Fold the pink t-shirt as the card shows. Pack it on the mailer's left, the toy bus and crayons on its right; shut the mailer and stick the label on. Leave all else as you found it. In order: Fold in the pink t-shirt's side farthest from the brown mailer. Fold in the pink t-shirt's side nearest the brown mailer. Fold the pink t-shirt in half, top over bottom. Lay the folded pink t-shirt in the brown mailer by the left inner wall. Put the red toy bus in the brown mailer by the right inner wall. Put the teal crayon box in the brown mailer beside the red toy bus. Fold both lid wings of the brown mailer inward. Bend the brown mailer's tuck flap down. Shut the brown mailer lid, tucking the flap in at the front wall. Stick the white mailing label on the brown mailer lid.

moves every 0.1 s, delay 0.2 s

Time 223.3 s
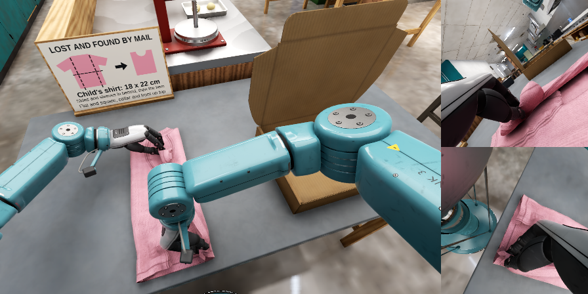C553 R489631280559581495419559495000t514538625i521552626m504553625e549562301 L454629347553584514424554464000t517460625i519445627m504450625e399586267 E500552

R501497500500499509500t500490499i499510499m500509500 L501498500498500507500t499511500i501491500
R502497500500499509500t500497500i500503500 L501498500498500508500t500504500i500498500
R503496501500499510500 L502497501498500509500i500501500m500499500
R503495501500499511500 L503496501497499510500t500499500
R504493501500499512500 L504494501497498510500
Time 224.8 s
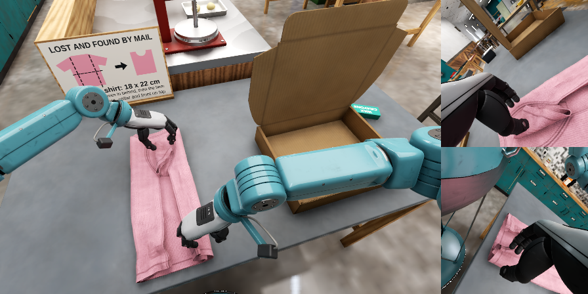C553 R493623282506600498401506490037t515521624i521573625m504573625e585567296 L457623348507600502412507454036t515479624i521427625m504428625e396572277 E500552

Rt500502500 L501500501t500499500i500501500m500501500
R501500501499500500500t500508500i500494500m500494500 L505500502499499501500t500494500i500506500m500506500
R501501501497500500500t500512500i500489500m500489500 L509500504499498502500t500488500i500512500m500512500
R502501501495500501500t500505500i500491500m500492500 L512501505499497502500t500496500i500502500m500501500
R502502501495500501500t500506498i500497499m500499499 L513502505499496502500t501490498i500506499m500503499
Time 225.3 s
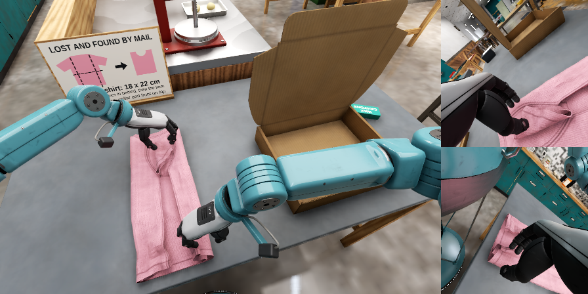C553 R494623282506600497401506490033t515523625i521572625m504571625e586567296 L458623349506600501412506453033t515478624i521429625m504429625e397572278 E500552

R503503501495500501500t500501500i500498500m500498500 L513502505500495503500t500498500i500504500m500504500
R502504501494500500500t500502499i500498500m500499500 L512503505500495503500t500497500m500505500
R502505500494500500500t501508498i499493499m500496500 L511504504499496502500t500501500i500501500m500501500
R502506500495500501500t500500501i500499500m500499500 L509505503499498502500t500492498i499505498m500502499
R502508500t500501500i500499500 L507509502500499501500t500499500i500501500m500501500
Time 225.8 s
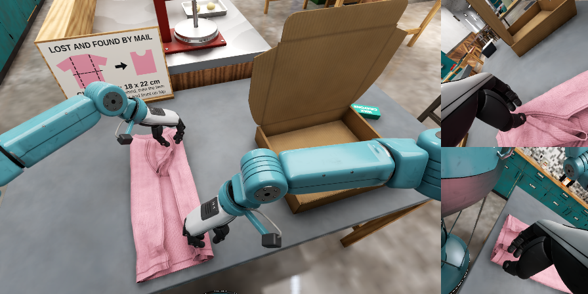C553 R495624282505599488401504490016t515531624i521563625m504563625e587567295 L464624351502600500415501447014t515468624i521439626m504438625e401572282 E500552

R502511499499500500500t500507498i500495498m500497499 L506512502t500497499i500503499
R502512499t500501500i500499500m500499500 L505513501t501492497i500507498m500504499e506502502
R501512499t500507498i500496499m500497499 L503511501t500502501i500499500m500501500
R498508498t499495502i500504502m500500501 L496506500t500499500i500501500m500501499
R494503497i500503501 L490503497t499506503i500495502m500498501
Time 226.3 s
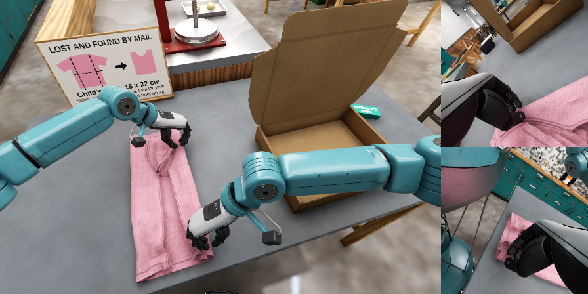C553 R496629282505598483401503490005t516538623i521557624m504560624e588569294 L468629352500600499417500445006t516463623i521443624m504440625e406574284 E500552

R491500498 L486500497t499504501i500497501
R491500497 L486500497
R492501497 L486500497
R492501498 L486500497
R492501497 L486500497
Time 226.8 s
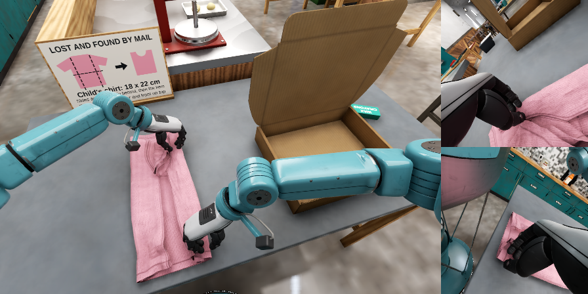C553 R493631281505598483401503490011t515534624i521560625m504560625e585571294 L463631352500600499417500445011t515466624i521440625m504440625e403574282 E500552

R492500497 L486501497
R492501497 L486501497
R492501497 L486500497
R492501497e492499503 L486500497
R492500497 L487501497
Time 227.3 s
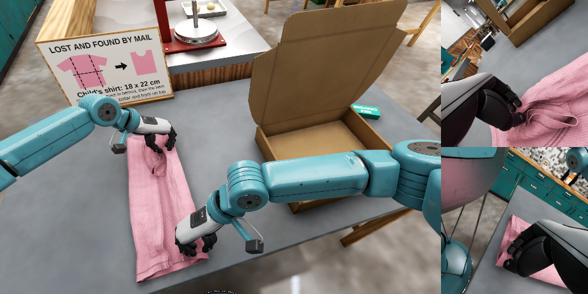C553 R488632279505598483401503490012t515534624i521560625m504560625e581573295 L456631350500600500417500445012t515467624i521440625m504439625e398573278 E500552

R492500498 L486501497
R492501497 L486500497
R491500497 L486500497
R492500497 L487501497
R492500498 L486501497
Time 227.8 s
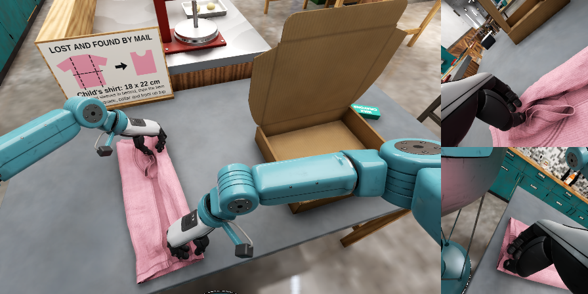C553 R484632278505598483401503490011t515534624i521560625m504560625e576573295 L449631348500600500417500445012t515467624i521440625m504439625e394573275 E500552

R492500498 L486501497
R492500497 L486500497
R492500497 L486500497
R492500497 L486501497
R492500497 L486501497
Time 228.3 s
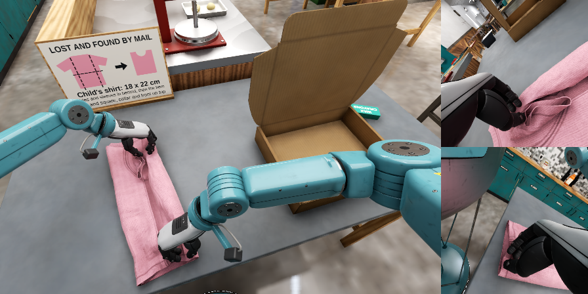C553 R480632276505598483401503490012t515533624i521560625m504560625e572574296 L441631346500600499417500445012t515467624i521440625m504440625e390572272 E500552

R491500497 L486501497
R491500498t501500500 L487500497
R492500498 L486500497
R492499497 L486500497
R494496498 L488497497
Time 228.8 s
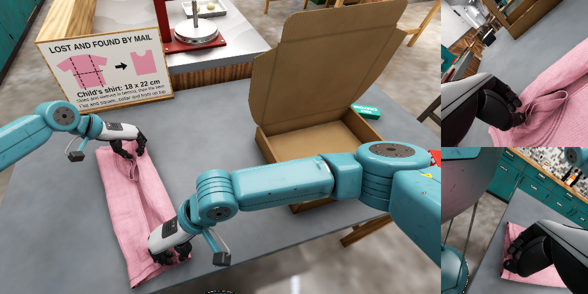C553 R476632275505598483401503490012t515533624i521560625m504560625e568575296 L434631344500600499417500445012t515467624i521440625m504440625e387571269 E500552

R495492499 L489493498
R497487502 L491487498500496500500
R500482506 L492481499500492500500e488486494
R506476512 L493476500500489500500
R510474515 L495475502500488500500
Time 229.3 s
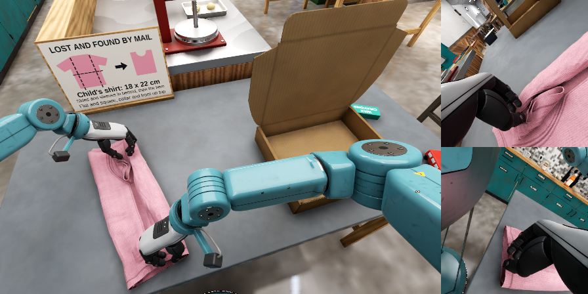C553 R472629274505598483401503490012t515534624i521560625m504560625e565574296 L428628343500600499418500443012t515467624i521440625m504440625e384568265 E500552

R507483511 L498483501500492500500
L499493500500497500500
R500500500 L499500500
hold
hold
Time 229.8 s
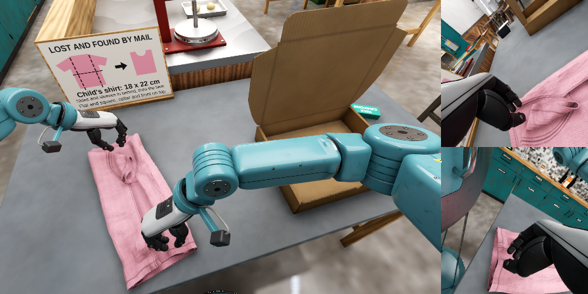C553 R475619279505598483401503490012t515534624i521560625m504560625e568569299 L426619343500600500427500431012t515467624i521440625m504440625e380563263 E500552

R500500501t500499500 Lt500501500i500499500m500499500
R498500505t500494500i500506500m500506500 L498499496499501501500t500507500i500493500m500494500
R496500510501499500500t500488500i500512500m500512500 L496498493499502502500t500512500i500488500m500488500
R494500515502497500500t500487500i500513500m500513500 L494496490498503503500t500516500i500484500m500484500
R492500520503496501500 L494496487497503503500t500518500i500483500m500482500
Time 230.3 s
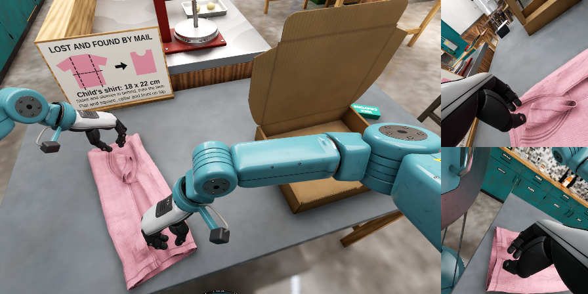C553 R475620280505598483401503490018t515531624i521563625m504563625e568569299 L425618342499600499427499432019t515470624i521436625m504436625e379563263 E500552

R491500522503496501500 L495497487497503503500t500518500i500482500m500482500
R491501522502496501500 L497498488497504504500
R490501523502496500500 L498498490497504504500
R490501523503496501500e486494502 L499498492497504504500
R490501522503496501500 L500499495497504504500
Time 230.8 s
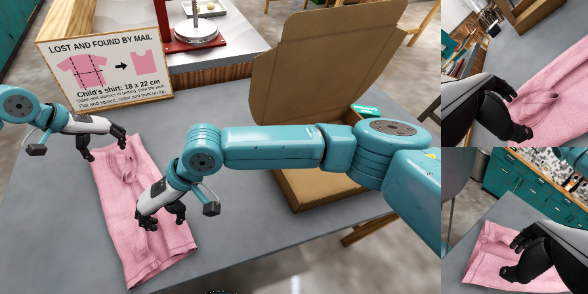C553 R470620291505599487402503483040t515519624i521574625m504574625e563567300 L423617336493600494423491437067t515494624i521412625m504412626e377560260 E500552

R490502522503496501500 L501499497497504504500
R489502522503496501500 L502500498497504503500
R489502522503496501500 L504501500497504503500
R487503523503495501500 L510504504498503503500
R486503524503495501500 L515506508498502504500
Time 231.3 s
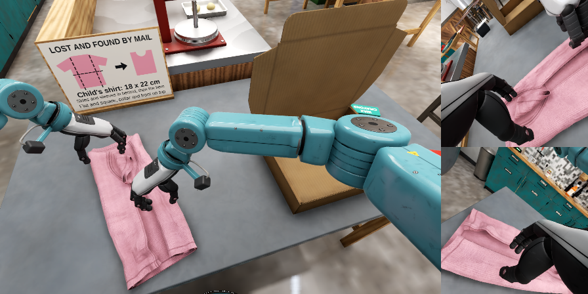C553 R464621303504600493403502475040t515519624i521574625m504574625e555566300 L423617333486598490420483443070t515495624i521411625m504411625e378560262 E500552

R485505525503495501500 L517508510497501504500
R484506525503495502500 L517509509498501503500
R486508521502494502500 L512511506498501502500
R489509516502495502500 L507512504499501502500
R494513509502496501500 L503513502
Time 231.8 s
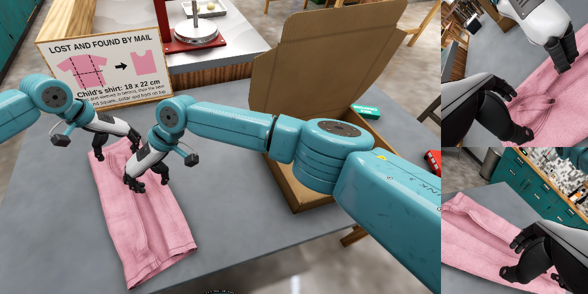C553 R456623316502600497406501466040t515519624i521574625m504574625e541565298 L430621337479597486419475447070t515495624i521411625m504411625e384563270 E500552

R498515504502498500500 L501515500
R500515501 L500513499
R500514500501500500500 L500510499
R500509501 L500506500
R500503500
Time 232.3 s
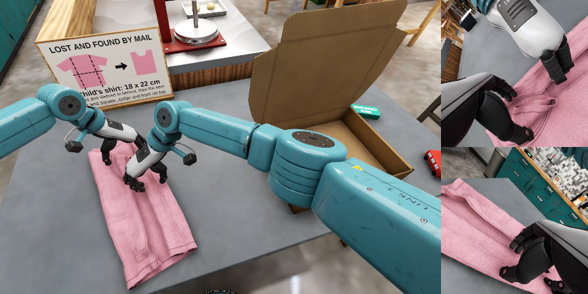C553 R454630319501600499408500461040t515519624i521574625m504574625e532566293 L431627338478596485419474448070t515495624i521411625m504411625e387566272 E500552

hold
hold
hold
R500501500
R500502500
R500502500
